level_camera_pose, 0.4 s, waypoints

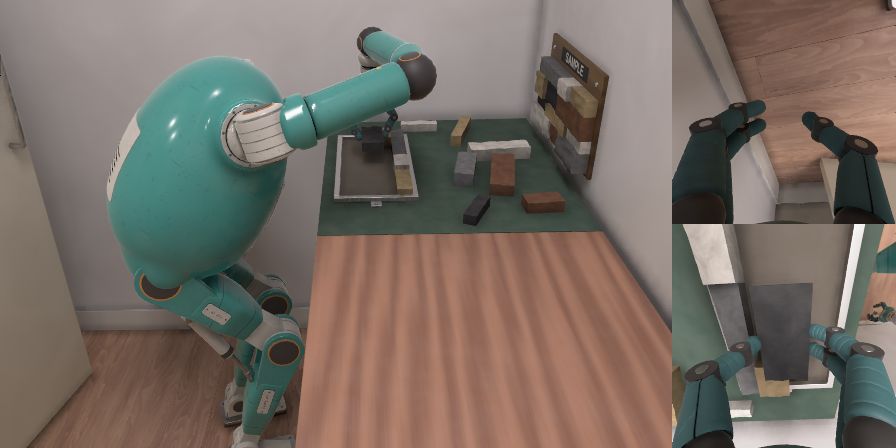R 74 609 1579, 0 100 0, -100 0 3, 50, tips 0 -33 145, 12 33 147, -12 34 146. L -503 1236 1741, -4 100 6, -27 5 -96, 40, tips 0 29 146, 12 -28 147, -12 -28 147. Base. Camera 1484, -2 49 87, 100 3 0
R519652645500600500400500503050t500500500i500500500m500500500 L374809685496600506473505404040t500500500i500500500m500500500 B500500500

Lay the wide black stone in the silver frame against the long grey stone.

R518656645501600501400501503035t500525492i500480495m500480495
